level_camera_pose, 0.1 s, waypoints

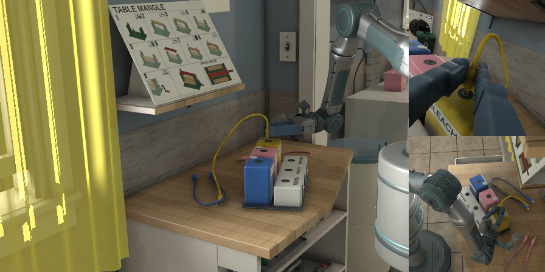R 188 433 1718, -90 0 -45, -45 0 90, 13. Base. Camera 596, -1 25 97, 100 4 0
R547608679410500455455500590013 B500500500

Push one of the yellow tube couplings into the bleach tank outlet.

R547611679410501455455500590000
